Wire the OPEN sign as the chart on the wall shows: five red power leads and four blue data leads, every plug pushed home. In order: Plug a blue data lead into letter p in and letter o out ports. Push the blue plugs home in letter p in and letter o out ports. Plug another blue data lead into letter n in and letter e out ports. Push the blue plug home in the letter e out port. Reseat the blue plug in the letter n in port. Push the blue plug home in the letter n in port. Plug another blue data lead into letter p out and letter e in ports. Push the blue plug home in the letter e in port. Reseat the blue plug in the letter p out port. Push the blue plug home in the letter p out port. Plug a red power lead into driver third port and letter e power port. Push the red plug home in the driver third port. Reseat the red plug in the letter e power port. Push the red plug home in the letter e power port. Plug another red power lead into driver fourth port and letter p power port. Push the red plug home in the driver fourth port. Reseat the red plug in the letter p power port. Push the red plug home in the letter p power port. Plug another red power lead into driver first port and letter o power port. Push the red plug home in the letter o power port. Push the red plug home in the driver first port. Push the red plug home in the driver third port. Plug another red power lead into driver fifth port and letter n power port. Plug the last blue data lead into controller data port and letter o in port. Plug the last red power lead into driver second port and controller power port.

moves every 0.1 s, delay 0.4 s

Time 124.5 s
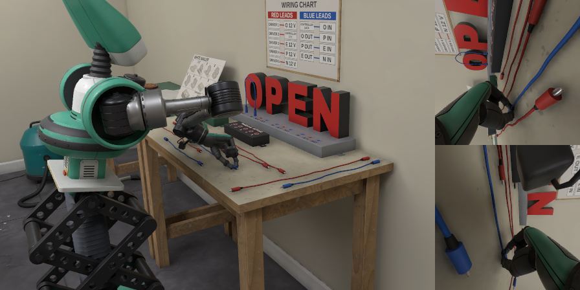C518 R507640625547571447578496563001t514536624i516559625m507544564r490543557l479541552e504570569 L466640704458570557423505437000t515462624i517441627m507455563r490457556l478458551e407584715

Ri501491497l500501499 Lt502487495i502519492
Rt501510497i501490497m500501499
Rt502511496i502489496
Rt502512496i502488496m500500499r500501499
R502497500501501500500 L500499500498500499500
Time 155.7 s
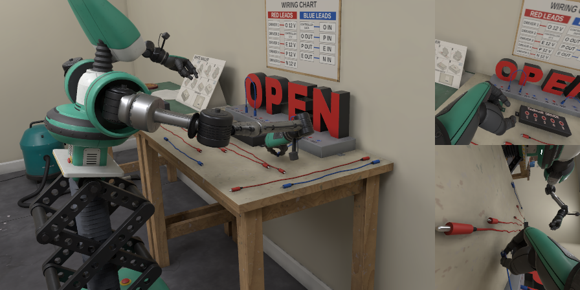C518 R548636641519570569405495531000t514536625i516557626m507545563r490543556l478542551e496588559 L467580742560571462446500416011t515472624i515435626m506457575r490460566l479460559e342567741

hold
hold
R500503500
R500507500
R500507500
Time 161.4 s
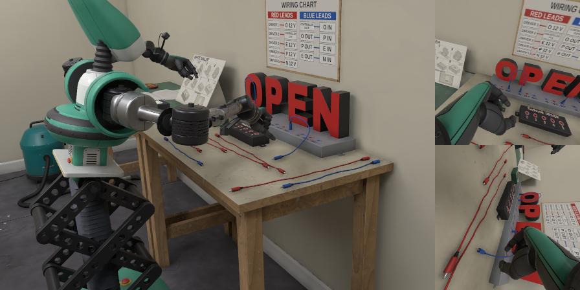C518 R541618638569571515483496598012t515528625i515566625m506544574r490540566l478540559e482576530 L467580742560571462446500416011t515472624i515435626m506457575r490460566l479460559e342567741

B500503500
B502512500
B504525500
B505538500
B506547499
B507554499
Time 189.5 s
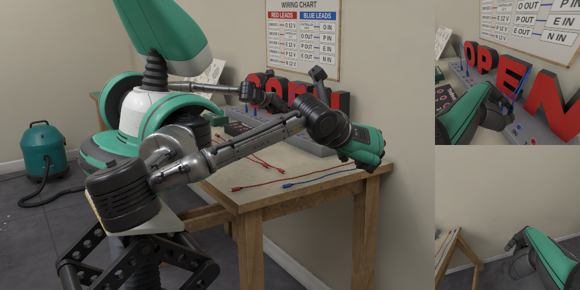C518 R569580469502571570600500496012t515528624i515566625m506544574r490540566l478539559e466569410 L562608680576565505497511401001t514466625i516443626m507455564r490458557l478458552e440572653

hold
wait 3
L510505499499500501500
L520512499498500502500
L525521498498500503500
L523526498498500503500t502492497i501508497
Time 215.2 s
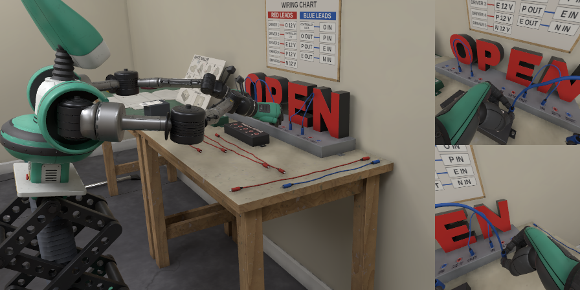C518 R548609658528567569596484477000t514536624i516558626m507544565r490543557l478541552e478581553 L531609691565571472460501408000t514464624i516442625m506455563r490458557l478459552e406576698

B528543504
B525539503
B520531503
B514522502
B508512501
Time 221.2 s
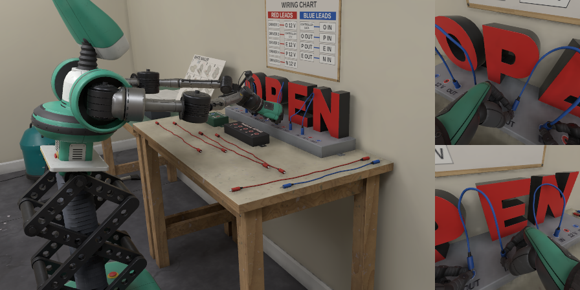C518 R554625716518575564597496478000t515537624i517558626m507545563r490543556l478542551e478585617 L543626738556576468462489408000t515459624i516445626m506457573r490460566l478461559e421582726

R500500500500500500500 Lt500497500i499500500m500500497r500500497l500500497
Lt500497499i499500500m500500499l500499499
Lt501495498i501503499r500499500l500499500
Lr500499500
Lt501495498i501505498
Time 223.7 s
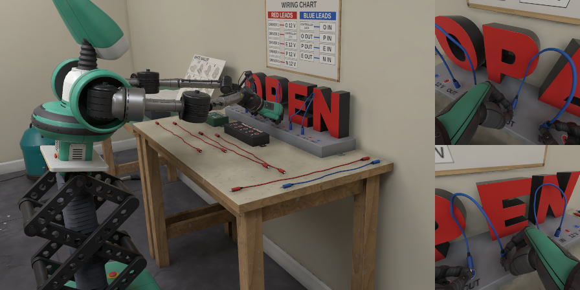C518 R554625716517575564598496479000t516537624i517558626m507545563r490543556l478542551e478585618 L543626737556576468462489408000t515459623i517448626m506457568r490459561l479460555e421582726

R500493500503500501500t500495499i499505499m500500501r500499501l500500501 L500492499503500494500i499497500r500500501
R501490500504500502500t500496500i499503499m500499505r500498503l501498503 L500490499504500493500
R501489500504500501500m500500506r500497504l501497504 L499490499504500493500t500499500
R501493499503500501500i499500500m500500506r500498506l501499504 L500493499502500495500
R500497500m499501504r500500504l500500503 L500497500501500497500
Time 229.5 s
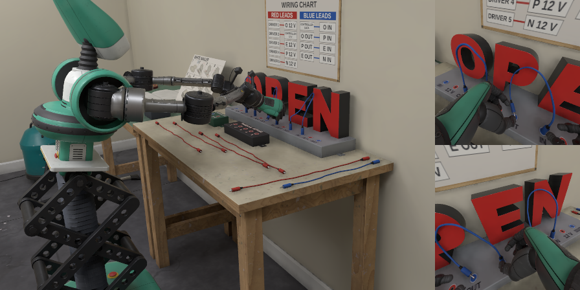C518 R553618713515571569597500478013t515527624i515566625m506543574r490540566l479539559e481585611 L537618740566571473462500407011t515471625i515433626m506456574r490460566l478461559e412581739

hold
R500500500
hold
hold
hold
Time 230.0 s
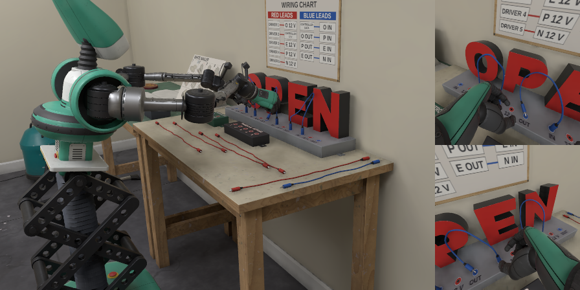C518 R548610708515571569598501478012t515528624i516566625m506543574r490540566l478539559e483581602 L528613743566570473462500407011t515471625i515433626m506456574r490460566l478461559e403578748

hold
R498498495 L499500501503503502500
R495495488500499500500 L498500502507505503500
R493492482 L497499502510507504500
R492491478500499500500 L496499502512509505500
R491490477500498500500 L496499503514511505500
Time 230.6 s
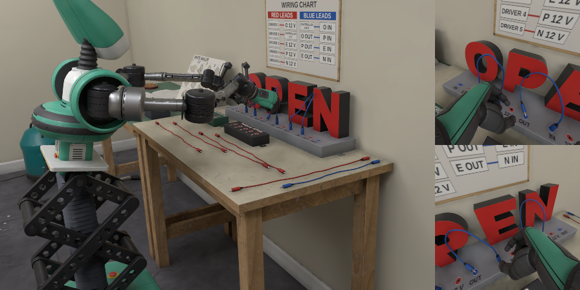C518 R548610708515571569598501478012t515528624i516566625m506543574r490540566l478539559e483581602 L528613743566571473462500408011t515471625i515433626m506456574r490460566l478461559e403578748

R491491476500498500500 L496500503514511505500
R491491477500498500500e499494473 L496500503513510505500
R491491477500498500500 L496500503514510505500
R491490477500498500500 L496500503514510505500
R491491476500498500500 L496500503513510505500
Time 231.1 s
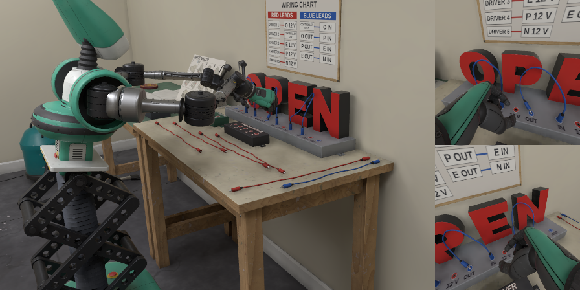C518 R544606698514571569598500480012t515528624i516566625m506543574r490540566l478539559e484580590 L526614745556580479448514416011t515471625i515433626m506456574r490460566l478461559e402576748

R492491476 L496500503513511506500e499491501
R492491476500498501500 L496500503514511506500e499490501
R491490477 L496500503514510505500e499492501
R491491477500498500500 L496501502514510505500
R491491477 L496501502513510505500
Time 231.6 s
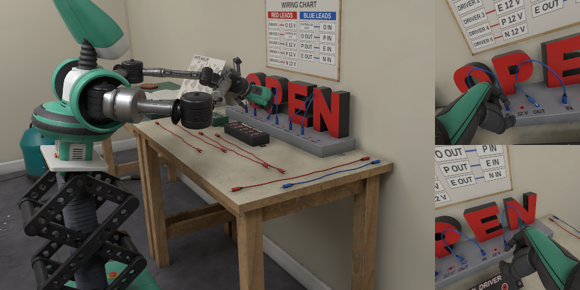C518 R539601685512571570599500483012t515528624i516566625m506543574r490540566l478539559e482578575 L524614747545589491431528433011t515471625i515433626m506456574r490460566l478461559e401573749

R491491476500498500500 L496501502513510505500
R491490476 L496500502514511505500
R491491476499498500500 L496500502514511505500
R491491477 L495501503513510506500
R492490477500498501500 L496501503513510505500
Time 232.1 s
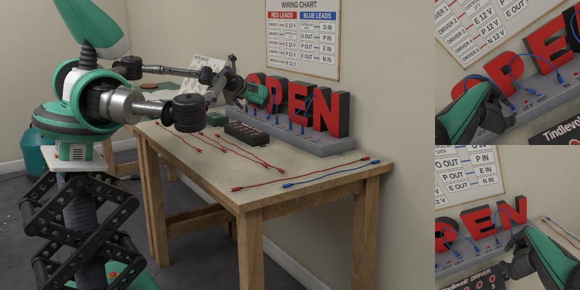C518 R534597673510570570599500485012t515528624i516566625m506543574r490540566l478539559e478577562 L521615749535593507417535456011t515471625i515433626m506456574r490460566l478461559e400569750

R492490477500498501500 L496501503514510505500e498493500
R491490476500498500500 L495501503514510505500e499491500
R491490476500498500500 L495501502513510505500
R491491476500498500500 L495502502513511506500
R492491477500498500500 L496501503514511506500
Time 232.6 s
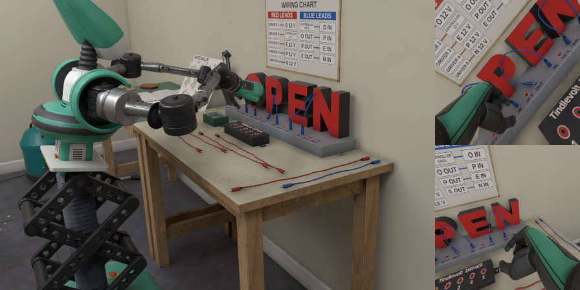C518 R529592660508571570599500488012t515528624i516566625m506543574r490540566l478539559e471574550 L519616751529592525408534483011t515471625i515433626m506456574r490460566l478461559e400566750

R491491477 L495502503514510505500
R491491476500498500500 L495502502513510505500
R491491476 L495501502513510505500
R491490477500498500500 L495502502514510505500
R492491478 L495501503513510505500
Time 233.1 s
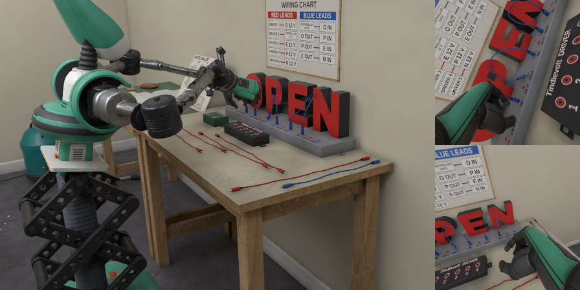C518 R524587647506570571600500492012t515528624i516566625m506543574r490540566l478539559e462572539 L517616753527586544404525510011t515471625i515433626m506456574r490460566l478461559e399562750

R493493481499498501500 L496501502510508505500e500491498
R495494486 L497501501508506503500
R497496492 L498500501505504502500
R498499496 L499502501502502501500
L500500501
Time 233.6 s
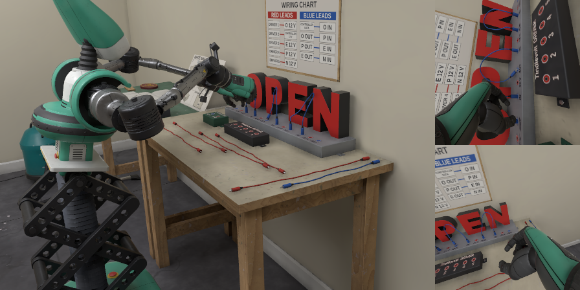C518 R519582634505570571600499494012t515528624i516566625m506543574r490540566l478539559e450570530 L514617755529575559406511533011t515471625i515433626m506456574r490460566l478461559e398560750

R500499500
R500499500
hold
B500499500
B500492500
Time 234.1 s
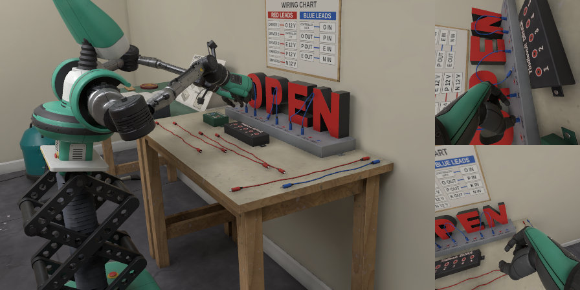C518 R517580630503571570600500495012t515528624i516566625m506543574r490540566l478539559e446569527 L513617756531571563408504540011t515471625i515433626m506456574r490460566l478461559e398558750

B500480500
B500467500
R503502494501500500500 B500458500
B499454500
R500500499 B499456500
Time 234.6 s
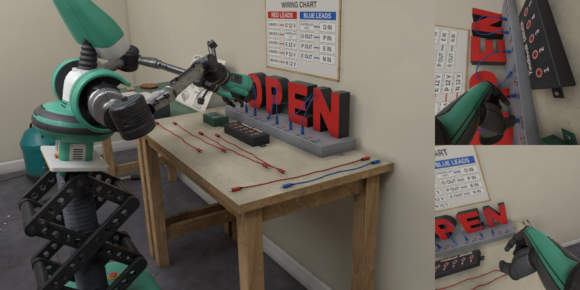C518 R517580629503571570600500496012t515528624i516566625m506543574r490540566l478539559e447569526 L514617755531571563408505540011t515471625i515433626m506456574r490460566l478461559e398558749

B500463500
L499500503500500500500 B500474500
L499501503 B500487500
hold
hold
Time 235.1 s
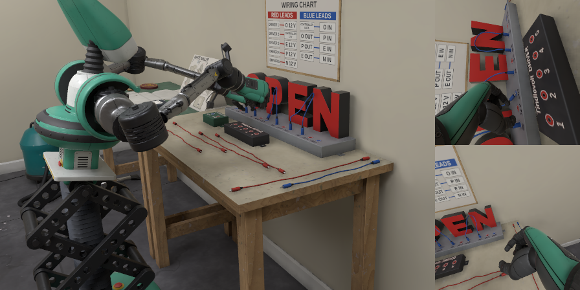C518 R529580607503570571600500495012t515528624i516566625m506543574r490540566l478539559e456569507 L525617733531571564408504540011t515471625i515433626m506456574r490460566l478461559e408558730

hold
hold
hold
hold
hold
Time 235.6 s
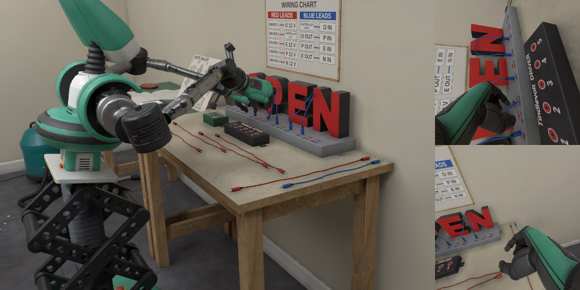C518 R531580604503571571600500496012t515528624i516566625m506543574r490540566l478539559e460569501 L527617730531571563408504540011t515471625i515433626m506456574r490460566l478461559e411558724

R499499501 L508494506
R499499501 L518486511
R500499501 L526477514
R500500501 L530473517
R499499502 L532487519
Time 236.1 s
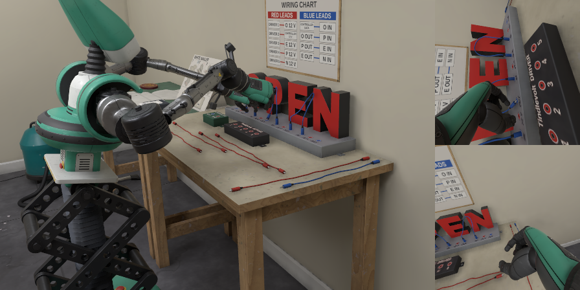C518 R531580603503571571600500495012t515528624i516566625m506543574r490540566l478539559e460569501 L528617730531571563408504540011t515471625i515433626m506456574r490460566l478461559e412558724

L530507518501500499500
R500499502 L520520513
L509523506
L502517502
L500509500
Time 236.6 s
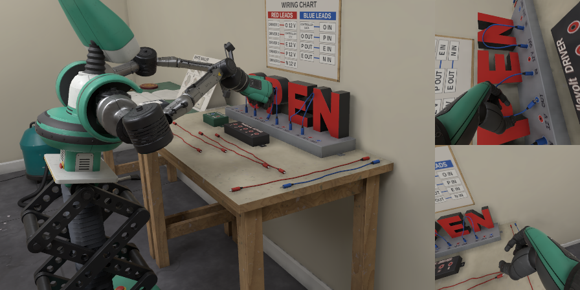C518 R530580604503571571600500495012t515528624i516566625m506543574r490540566l478539559e460569501 L543609738530571563408504540011t515471625i515433626m506456574r490460566l478461559e422559715

hold
hold
hold
hold
R499500500
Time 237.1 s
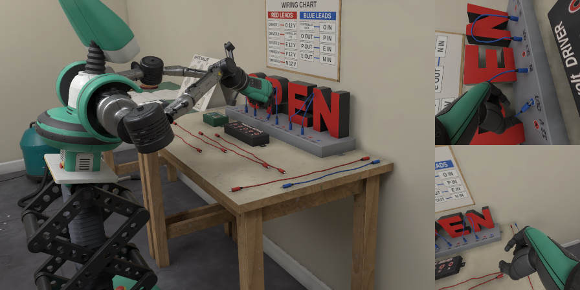C518 R531580605503571571600500495012t515528624i516566625m506543574r490540566l478539559e461569502 L547617741531571564408504540011t515471625i515433626m506456574r490460566l478461559e429568710

hold
hold
R500500499
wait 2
L499513499500499500500t500499500i500502500
L499526499500498500500e504508495
L499525499
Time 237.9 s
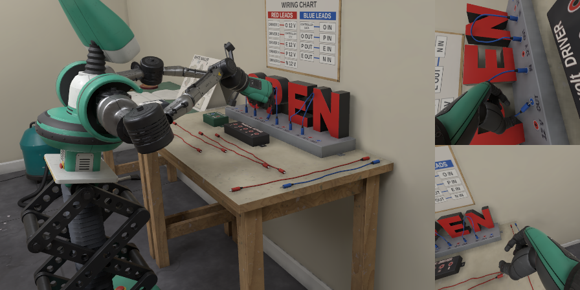C518 R531580604503571571600500495012t515528624i516566625m506543574r490540566l478539559e461569501 L547617741531571564408504540011t515471625i515433626m506456574r490460566l478461559e429568710

L500515499
L500509500
L500504500
hold
hold
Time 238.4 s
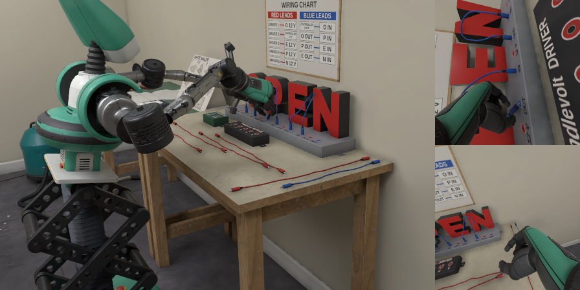C518 R531580604503571571600500495012t515528624i516566625m506543574r490540566l478539559e460569501 L546626741530571564408504538010t515471625i515434626m507457574r490460566l478461559e430570709

Lt500496500i500503500
L499500500t500494500i500505500
Lt500494500i501505500
Lt500494500i501505500
Lt500494500i501505500
Lt500498499i500502499
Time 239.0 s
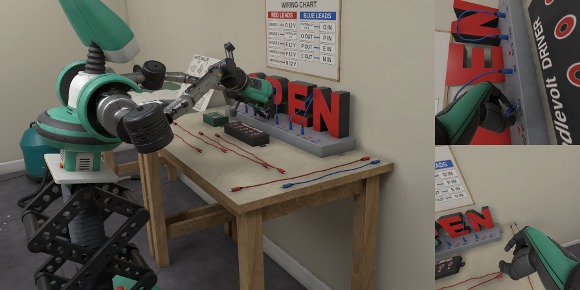C518 R531580604503571571600500495012t515528624i516566625m506543574r490540566l478539559e460569501 L547628741530571564408504538007t515469625i515436626m507457574r490460566l478461559e430572708

Lt501493497i501507497m500500499r500500499l500500499
Lt502488495i502513495m500500497r500500497l501500497
Lt502485495i503515495
Li502514495m500500497r500500497
Li502515495m500500497r500500497l501500498
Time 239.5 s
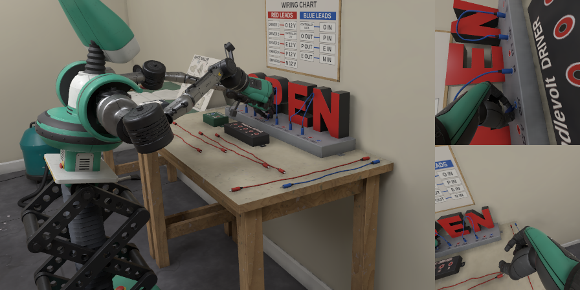C518 R531580604503571571600500495012t515528624i516566625m506543574r490540566l478539559e460569501 L546628741530571564408504538000t515464625i516440626m506456574r490460566l478461559e430572709

Lm500500497l500500498
Lm500500497r500500497l500500498
Li502514495m500500497r500500497l500500498
hold
Lm500500497r500499498l500499498
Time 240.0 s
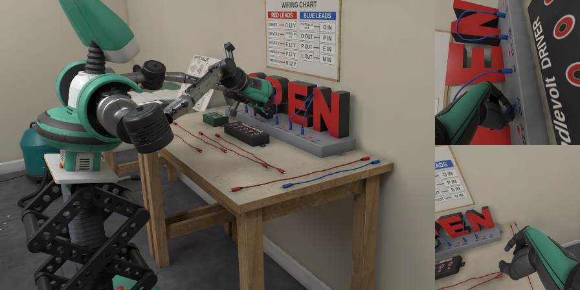C518 R531580604503571571600500495012t515528624i516566625m506543574r490540566l478539559e460569501 L546628741530571564408504538000t515463624i516441625m507456570r490460561l479461556e430572709

hold
Lm500500497r500499498l500499498
hold
hold
L500499499m500499499r499498499l500499499
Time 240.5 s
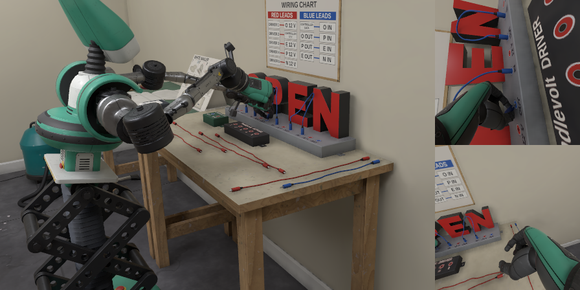C518 R531580604503571571600500495012t515528624i516566625m506543574r490540566l478539559e460569501 L546628741530571564408504538000t515463624i516441625m507456566r490459558l479460553e430572709

hold
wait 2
L498491493499499500500
L495483484
L492480472500499500500
L489482461
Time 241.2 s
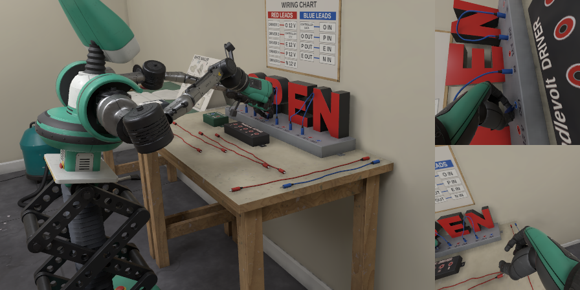C518 R531580604503571571600500495012t515528624i516566625m506543574r490540566l478539559e460569501 L546628740530571564408504538000t515463624i516441625m507455563r490457556l478458551e430572708

L489487455500499500500e494479503
L490493453500498500500e499484498
L493498452e504489493
L495500452500498501500
L496503452
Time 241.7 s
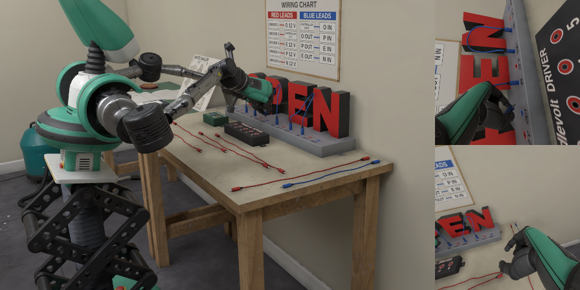C518 R530580604503571571600500496012t515528624i516566625m506543574r490540566l478539559e460569501 L543621729529571565407505537000t515463624i516441625m507455563r490457556l478458551e426563712

L497507452
L499509452500498500500e513512486
L499511452
L498514453500498500500
L497516454
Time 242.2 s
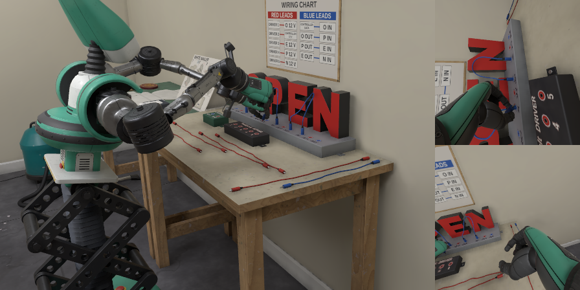C518 R531580604503571571600500495012t515528624i516566625m506543574r490540566l478539559e460569501 L539619703527570566406505534000t515463624i516441625m507455563r490457556l478458551e429558708

L496519456500499500500
L496520460500499500500e514511475
L497521469500499500500
L499518479e507515486
L500512489e503516494
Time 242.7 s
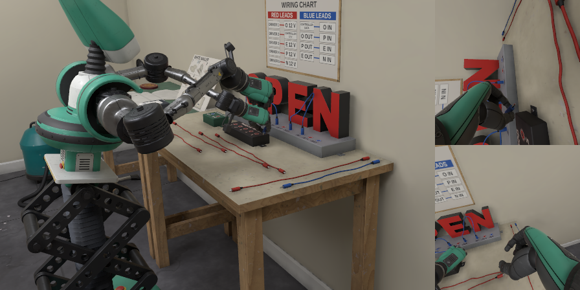C518 R531580604503571571600500495012t515528624i516566625m506543574r490540566l478539559e460569501 L538626677525571566405505531000t515463624i516441625m507455563r490457556l478458551e436564698

L500507496e501512498
Le500506500
L499501499500500500500
hold
L500499500
